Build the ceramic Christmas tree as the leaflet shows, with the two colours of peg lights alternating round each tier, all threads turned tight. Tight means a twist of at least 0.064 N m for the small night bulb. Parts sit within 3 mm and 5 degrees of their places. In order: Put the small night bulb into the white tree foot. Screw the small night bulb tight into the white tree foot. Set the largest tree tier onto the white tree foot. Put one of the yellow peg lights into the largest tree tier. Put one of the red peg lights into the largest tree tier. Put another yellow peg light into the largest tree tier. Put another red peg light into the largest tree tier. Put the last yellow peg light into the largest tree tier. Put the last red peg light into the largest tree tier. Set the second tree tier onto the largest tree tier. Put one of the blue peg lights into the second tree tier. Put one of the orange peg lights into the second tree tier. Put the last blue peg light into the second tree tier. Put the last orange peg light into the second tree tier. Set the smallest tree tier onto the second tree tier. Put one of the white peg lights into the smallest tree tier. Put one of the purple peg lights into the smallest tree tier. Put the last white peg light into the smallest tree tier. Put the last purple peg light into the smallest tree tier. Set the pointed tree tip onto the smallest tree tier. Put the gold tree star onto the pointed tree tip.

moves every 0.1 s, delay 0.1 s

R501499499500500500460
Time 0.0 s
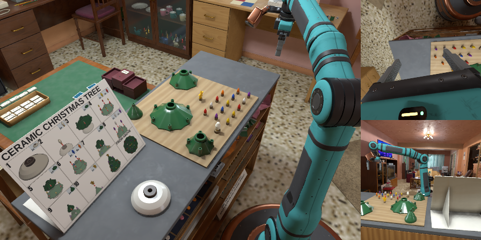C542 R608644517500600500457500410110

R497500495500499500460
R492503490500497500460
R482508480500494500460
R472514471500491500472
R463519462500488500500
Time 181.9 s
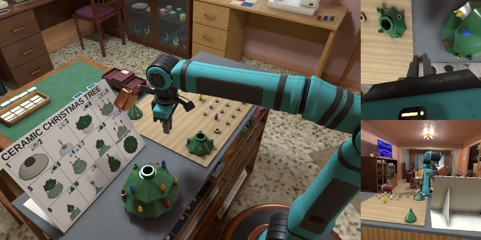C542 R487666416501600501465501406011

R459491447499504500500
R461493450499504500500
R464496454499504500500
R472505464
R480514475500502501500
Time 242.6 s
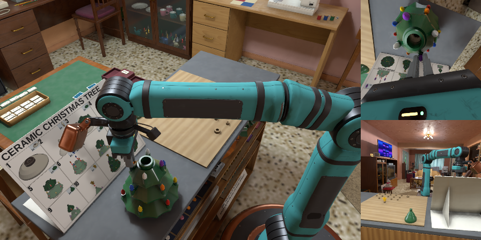C542 R463658377500600500490500400011

hold
hold
R501501500500499500514
R501501500500499500511
hold
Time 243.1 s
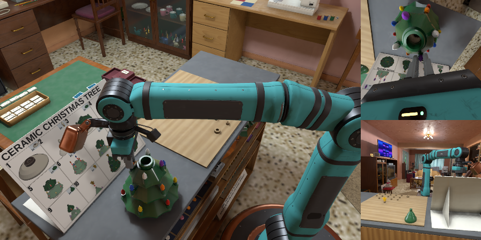C542 R462659377500600500491500400025

hold
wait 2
R502491500
R502481501500501500500
R501464504
R499453511
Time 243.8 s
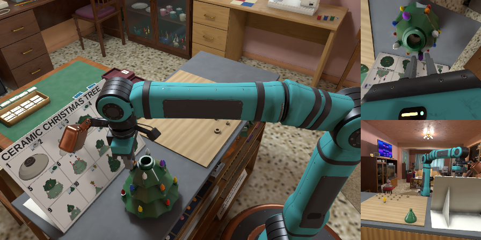C542 R463656377500600500491500400022

R497455525500501500500
R495466541500502500508
R493484555500503500500
R492498564500503500500
R492507568500503500500
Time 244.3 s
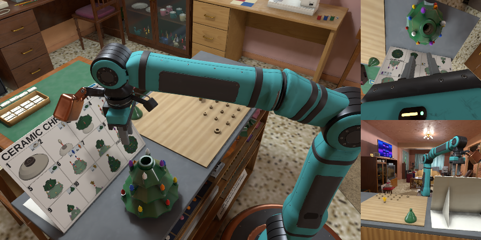C542 R461641392500600500488500401030

R492511569500503500500
R492512569501503500500
R492512569501503500500
R491512569501503500500
R491512569501504500500
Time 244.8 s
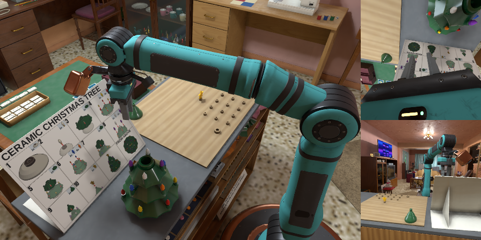C542 R457646422500600499483499401030

R491512569501504500500
R491512568501503500500
R491512568501503500500
R491512568501503500500
R491513568501503500500
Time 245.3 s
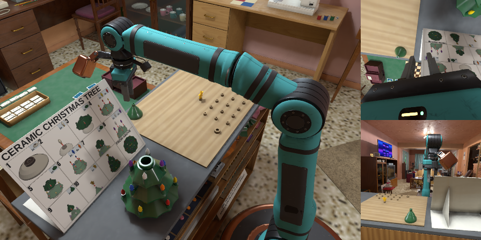C542 R454651452500600499478499402030

R492516566501503500500
R493526559501503500500
R494536548
R496547532501502500500
R498551518
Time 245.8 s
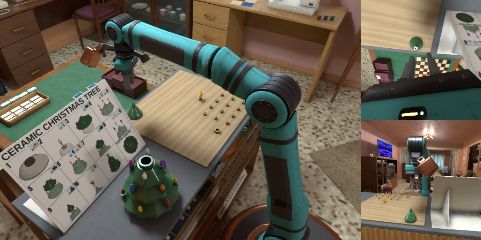C542 R451662478500600499474499403030

R500550507
R500543501
R500532499
R500520498
R501509498
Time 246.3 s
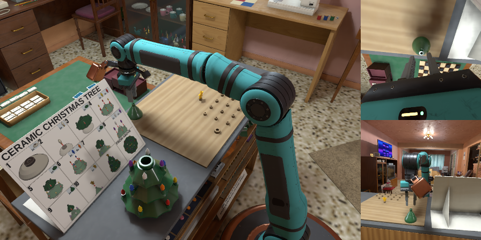C542 R450682481500600500473500404030

R501503498
hold
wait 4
R500498498
hold
hold
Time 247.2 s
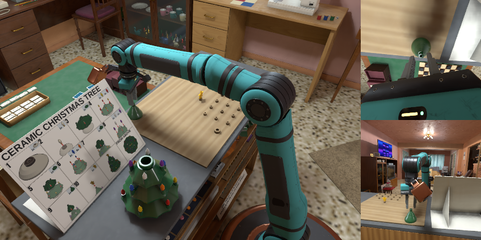C542 R450684481500600500473500404030

hold
R501504499
R501509499
R500512499
R500511499
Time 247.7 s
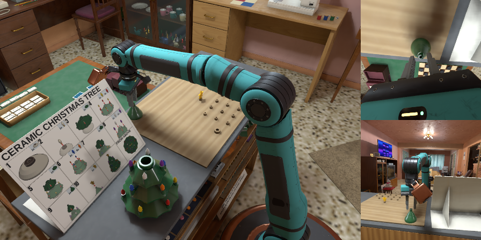C542 R450686481500600500473500404030

hold
hold
hold
R501499499500500500478
hold
